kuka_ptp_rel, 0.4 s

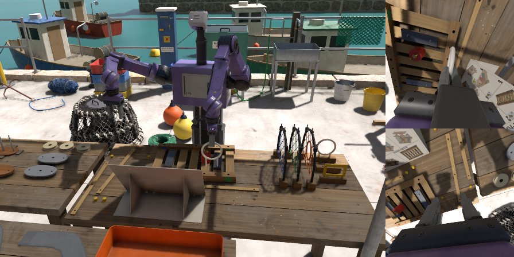R joints 142 62 44 101 78 107 -5, 485 -356 346, 0 1 -100, -1 -100 -1, 50. L joints 152 -11 8 112 22 -45 119, 459 158 234, 1 -1 -100, 98 22 1, 9. Torso joints 830. Base. Camera 1789 462 1033, -85 -26 -46, -28 96 -2

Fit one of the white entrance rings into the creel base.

R: PTP_REL {A1 0.18, A2 0.25, A3 0.00, A4 0.36, A5 -0.10, A6 -0.01, A7 0.19}
L: PTP_REL {A1 0.57, A2 0.01, A3 0.09, A4 0.71, A5 -0.05, A6 0.30, A7 -0.12}
L: GRIP(0.0)
SET_base({forward -5.6, left 0.1, turn_left -1.67})
